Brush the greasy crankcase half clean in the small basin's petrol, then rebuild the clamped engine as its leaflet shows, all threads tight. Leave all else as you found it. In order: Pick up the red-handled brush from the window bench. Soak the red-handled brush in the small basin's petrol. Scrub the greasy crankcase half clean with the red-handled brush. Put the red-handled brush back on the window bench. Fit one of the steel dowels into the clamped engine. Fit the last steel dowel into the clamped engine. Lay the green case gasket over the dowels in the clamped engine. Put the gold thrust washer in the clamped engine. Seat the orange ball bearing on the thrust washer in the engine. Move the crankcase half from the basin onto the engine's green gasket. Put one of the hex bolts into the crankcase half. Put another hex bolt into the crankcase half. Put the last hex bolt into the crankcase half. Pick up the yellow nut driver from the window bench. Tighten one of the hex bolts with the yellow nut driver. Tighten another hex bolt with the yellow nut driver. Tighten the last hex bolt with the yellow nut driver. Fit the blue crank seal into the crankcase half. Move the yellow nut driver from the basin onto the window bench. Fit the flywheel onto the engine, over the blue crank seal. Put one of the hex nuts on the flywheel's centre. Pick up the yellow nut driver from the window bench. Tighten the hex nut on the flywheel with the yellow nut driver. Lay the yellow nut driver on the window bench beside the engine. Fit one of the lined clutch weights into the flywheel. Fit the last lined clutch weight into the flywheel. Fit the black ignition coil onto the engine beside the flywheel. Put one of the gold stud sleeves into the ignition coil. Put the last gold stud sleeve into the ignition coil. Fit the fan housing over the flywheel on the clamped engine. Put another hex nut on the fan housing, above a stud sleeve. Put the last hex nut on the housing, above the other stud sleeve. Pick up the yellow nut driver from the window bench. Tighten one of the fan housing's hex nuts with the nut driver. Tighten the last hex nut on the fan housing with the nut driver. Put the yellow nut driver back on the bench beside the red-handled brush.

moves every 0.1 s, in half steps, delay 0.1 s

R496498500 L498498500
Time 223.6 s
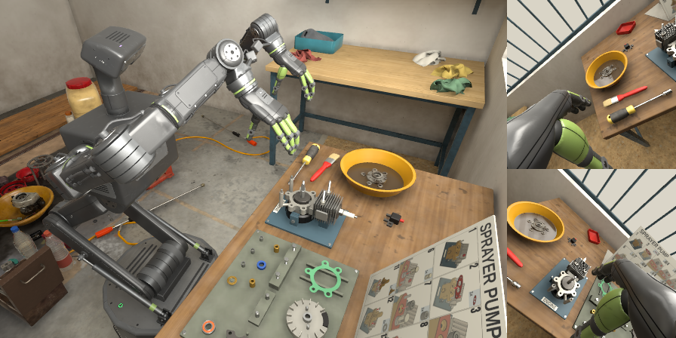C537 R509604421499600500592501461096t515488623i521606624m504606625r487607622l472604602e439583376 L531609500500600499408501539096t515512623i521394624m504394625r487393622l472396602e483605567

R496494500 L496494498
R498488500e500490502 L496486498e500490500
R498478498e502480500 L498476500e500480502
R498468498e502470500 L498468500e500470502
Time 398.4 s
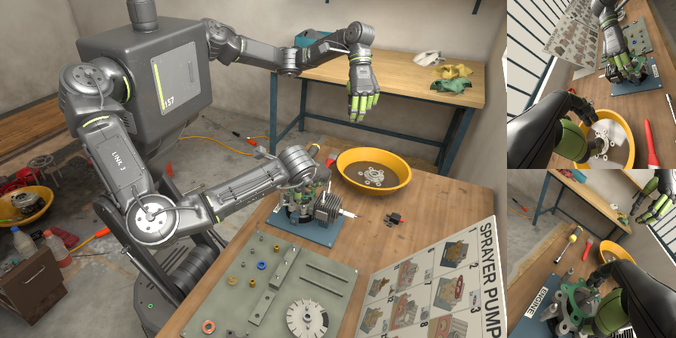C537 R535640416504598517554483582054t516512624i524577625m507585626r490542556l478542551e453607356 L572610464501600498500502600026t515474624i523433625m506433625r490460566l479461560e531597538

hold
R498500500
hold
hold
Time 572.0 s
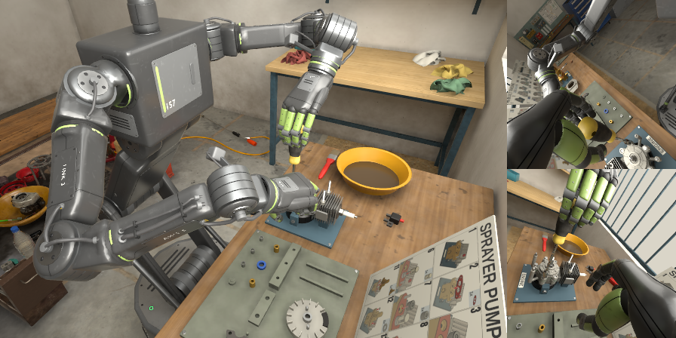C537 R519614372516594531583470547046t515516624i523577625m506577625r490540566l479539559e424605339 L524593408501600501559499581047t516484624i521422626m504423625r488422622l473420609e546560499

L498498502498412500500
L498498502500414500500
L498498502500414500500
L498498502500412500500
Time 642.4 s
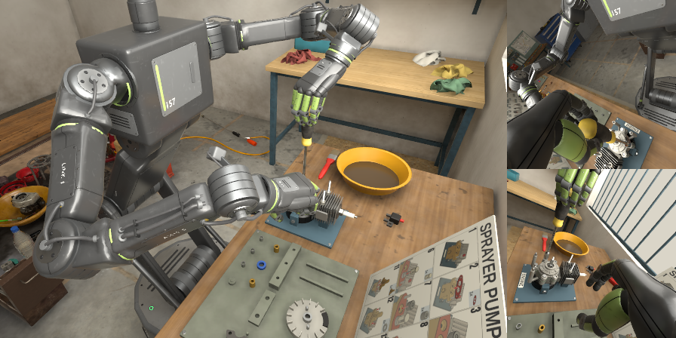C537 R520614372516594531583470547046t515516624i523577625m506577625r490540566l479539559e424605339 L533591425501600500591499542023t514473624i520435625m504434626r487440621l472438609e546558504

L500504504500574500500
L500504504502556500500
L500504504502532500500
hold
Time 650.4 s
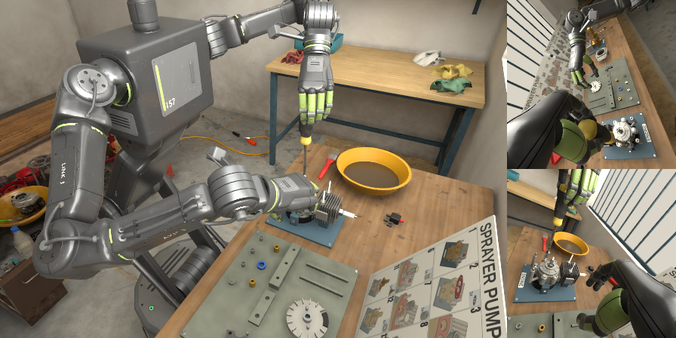C537 R520614372516594531583470547046t515516624i523577625m506577625r490540566l479539559e424605339 L531590425502600500518499598023t514473624i518436625m503435625r487440621l472438609e542549523

L500500502500510500500e502502498
L500500502500510500500e502502498
L500500502500508500500e500500496
L498502504500508500500
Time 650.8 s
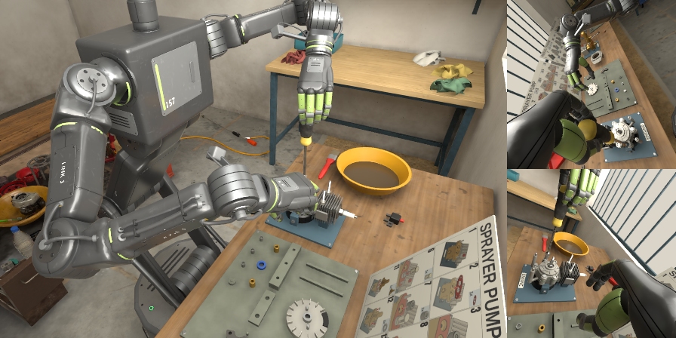C537 R520614372516594531583470547046t515516624i523577625m506577625r490540566l479539559e423605339 L531590425502600500525499597023t514473624i518436625m503434625r487440621l472438609e542550523

hold
hold
hold
L500498502
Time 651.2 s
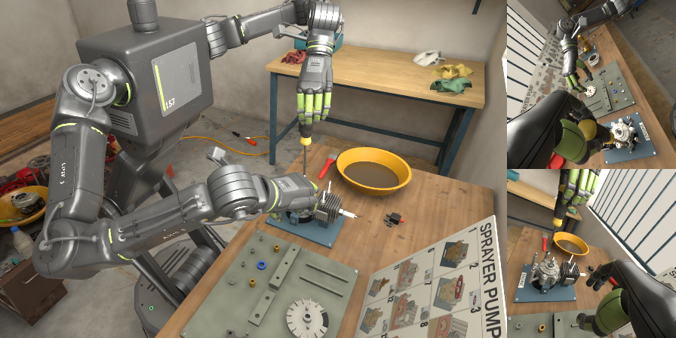C537 R519614372516594531583470547046t515516624i523577625m506577625r490540566l479539559e424605339 L531591425502600500528499596023t514473624i518436625m503434625r487440621l472438609e542550523

L498496502
L498492500
L498490500500498500500
L498490500500482500500
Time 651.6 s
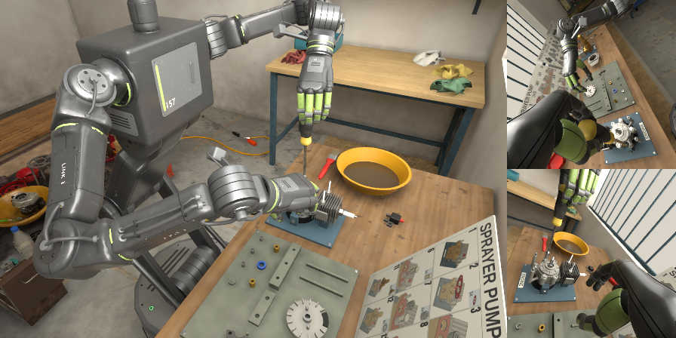C537 R520614372516594531583470547046t515516624i523577625m506577625r490540566l479539559e424605339 L531590425502600500528499596023t514473624i518436625m503434625r487440621l472438609e542549523

L496492500500466498500t501464485
L496492500500460498500
L498492500500464500500
L498496500500484500500
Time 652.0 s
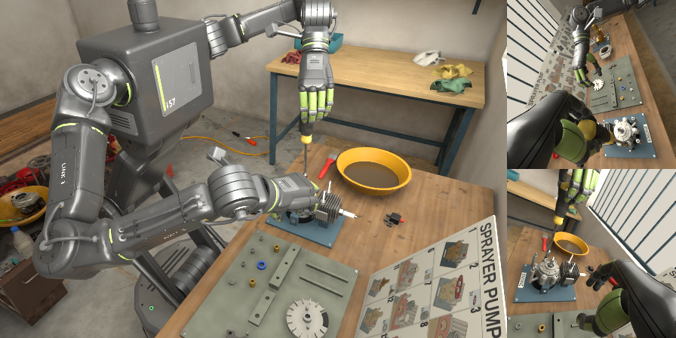C537 R519614372516594531583470547046t515516624i523577625m506577625r490540566l479539559e424605339 L531589425502600501507499600024t511473624i518436625m502434625r487440621l472438609e541546524

L498502502498504498500t506464485m502514494
L500502502500512500500
L500500504500512500500
L498498502500508500500
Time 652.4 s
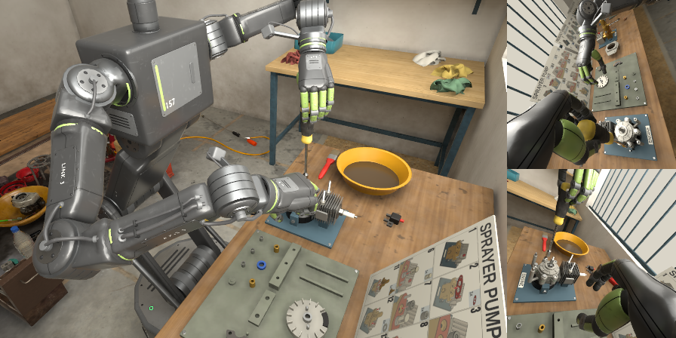C537 R519614372516594531583470547046t515516624i523577625m506577625r490540566l479539559e424605339 L531589424502600501504499600024t510473623i518436625m502433625r487440621l472438609e541546524

hold
L498498502t508464485m502514495
hold
L500498502500498500500
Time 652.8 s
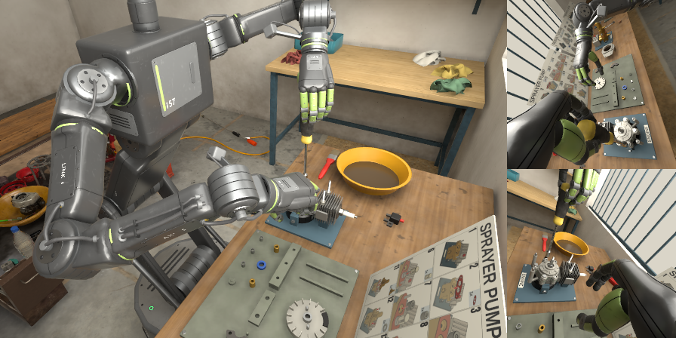C537 R519614372516594531583470547046t515516624i523577625m506577625r490540566l479539559e424605339 L531589425502600501508499600024t510473623i518436625m503433625r487440621l472438609e541546523

L502494500500488502500
L502492498498480504500
L500496500498492504500
L500500502500506502500e500498498
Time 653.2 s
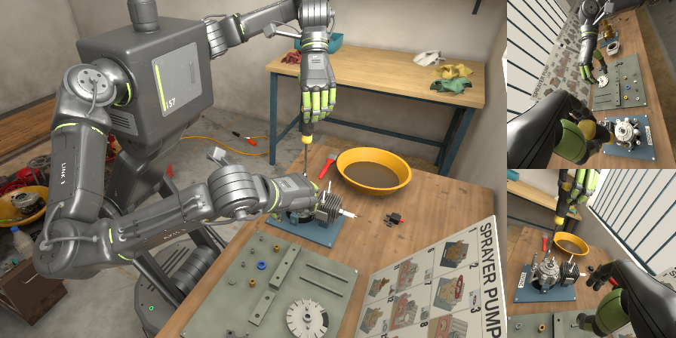C537 R520614372516594531583470547046t515516624i523577625m506577625r490540566l479539559e424605339 L531589424500600500499500600024t511473624i518436625m503434625r487440621l472438609e541546524

L500500502500512500500
L498500502500512500500
L498500504500508500500
hold
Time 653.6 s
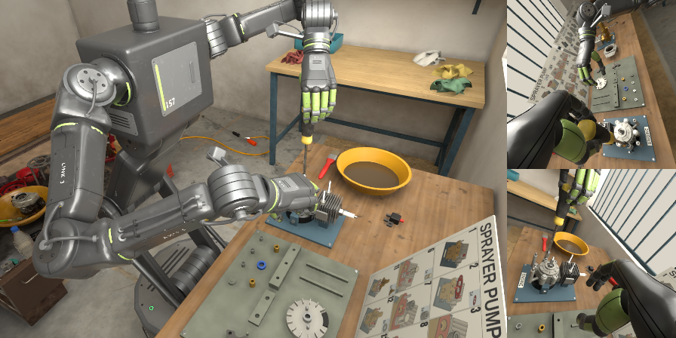C537 R520614372516594531583470547046t515516624i523577625m506577625r490540566l479539559e424605339 L532589424500600500506500600024t512473624i518436625m503434625r487440621l472438609e541546524

hold
hold
L498498502500504500500
L498500502500508500500
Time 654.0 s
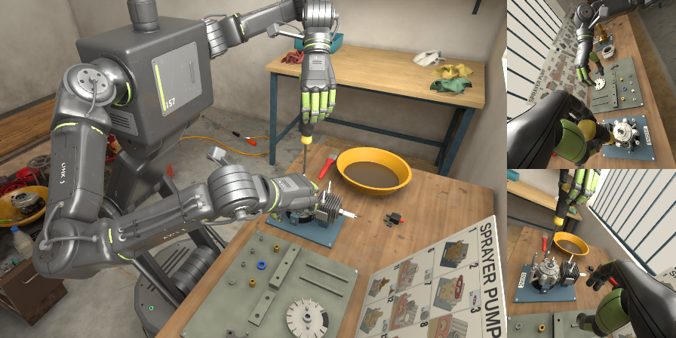C537 R519614372516594531583470547046t515516624i523577625m506577625r490540566l479539559e424605339 L532589424500600500508500600024t512473624i518436625m503434625r487440621l472438609e541547524

L498500502500510500500t508464485
L498500502500510500500
L498500502500510500500
L498500502500508500500
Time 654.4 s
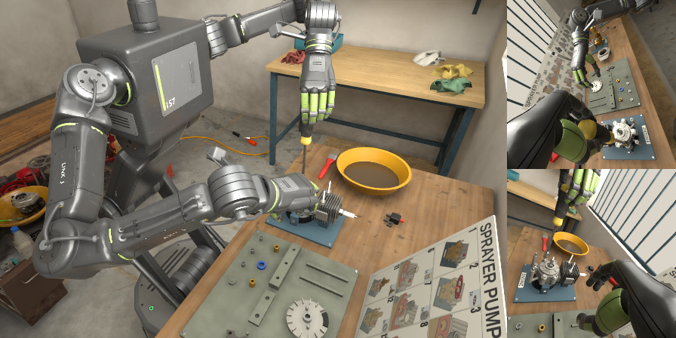C537 R520614372516594531583470547046t515516624i523577625m506577625r490540566l479539559e424605339 L531590424500600500514500599024t514474624i518436625m503435625r487440621l472438609e541548523

L498500502500508500500t503463484i502525489m501511495
L500500502500508500500
L500500504500508500500
L498500504500508500500t502463484i505526489m503510497
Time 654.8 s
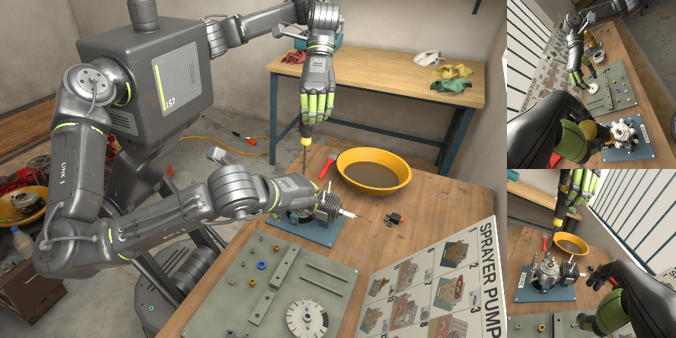C537 R519614372516594531583470547046t515516624i523577625m506577625r490540566l479539559e424605339 L532590425500600501521499598023t515474624i515436625m501436624r487440621l472438609e542549523

L498500502500510500500
L498502502500510500500
hold
hold
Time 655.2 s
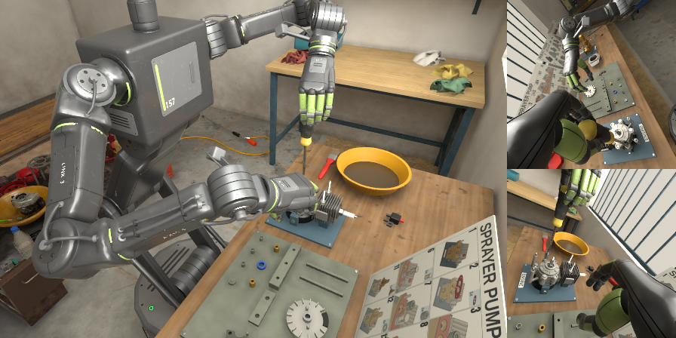C537 R519614372516594531583470547046t515516624i523577625m506577625r490540566l479539559e424605339 L531591425500600500528500596023t515474624i516436625m502435625r487440621l472438609e542550522

L500498502
L500494502t502463484m502511496
L498492502
L498490502500496500500
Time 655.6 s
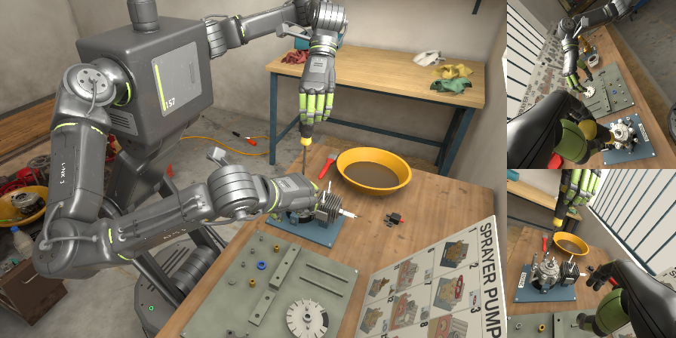C537 R520614372516594531583470547046t515516624i523577625m506577625r490540566l479539559e424605339 L532590425499600501528499596024t514474624i517436625m502435625r487440621l472438609e542550522

L498490502500482498500
L498492500500468498500
L496494500500460500500e491474507
L498494500500464500500
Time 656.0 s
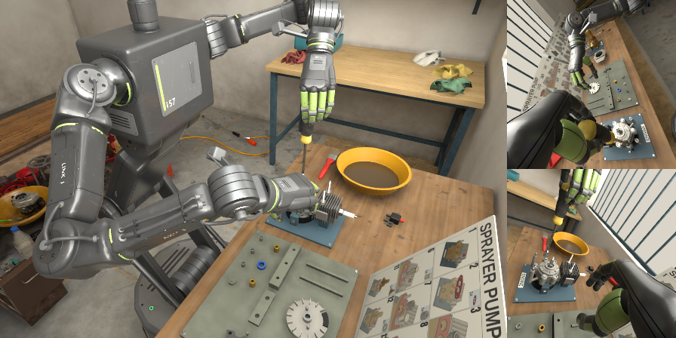C537 R520614372516594531583470547046t515516624i523577625m506577625r490540566l479539559e424605339 L532589425500600501515499599024t513474624i517436625m502435625r487440621l472438609e542548523

L498496500
L498500502500504500500
L498504502500512500500
L500502502500512500500t502463484i503525489
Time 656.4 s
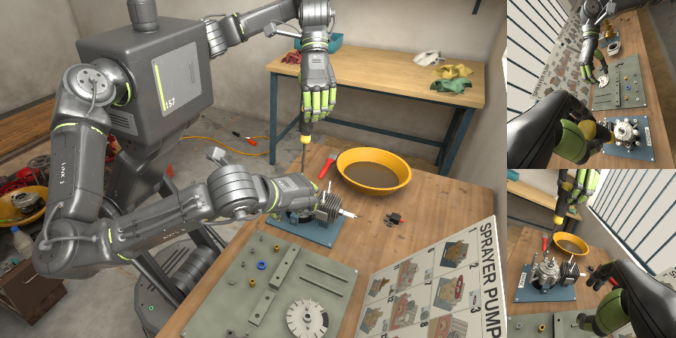C537 R519614372516594531583470547046t515516624i523577625m506577625r490540566l479539559e424605339 L531589424500600501502499600024t513474624i517436625m502434625r487440621l472438609e541545524

L500498502500508500500
hold
hold
L498494502498488496500
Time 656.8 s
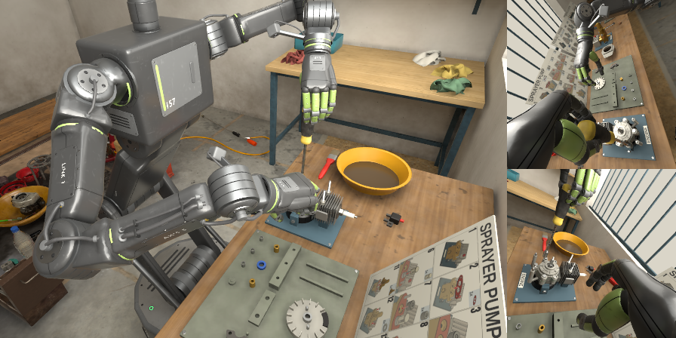C537 R520614372516594531583470547046t515516624i523577625m506577625r490540566l479539559e424605339 L532589424500600501507499600024t511473624i516436625m502434625r487440621l472438609e541547523

L498492502499480494500
L498496502498490496500
L498500502500506500500
L500502504500514500500
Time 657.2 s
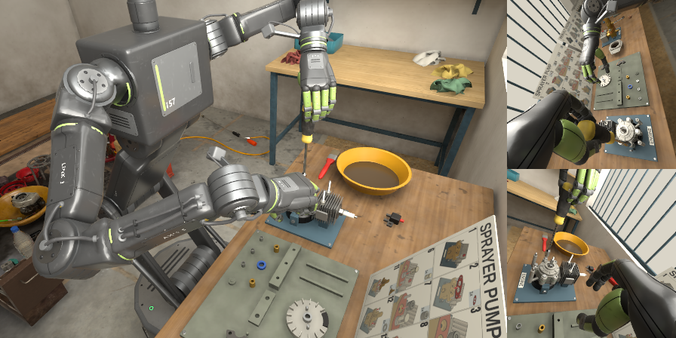C537 R519614372516594531583470547046t515516624i523577625m506577625r490540566l479539559e424605339 L532589424502600500499500600024t510473624i517436625m503434626r487440621l472438609e540545524

L500502504500514500500t506464485m501513495
hold
hold
hold
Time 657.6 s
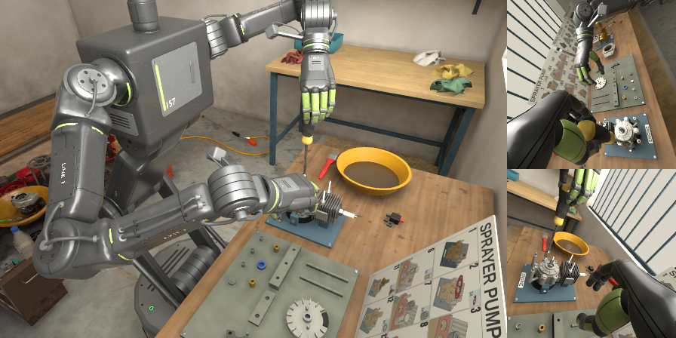C537 R520614372516594531583470547046t515516624i523577625m506577625r490540566l479539559e424605339 L532590425502600500508500600024t511473624i517436625m501434625r487440621l472438609e541547524

Lm502511495
L498496500500498500500
L496494498500488500500
L496490498500482500500e496482498
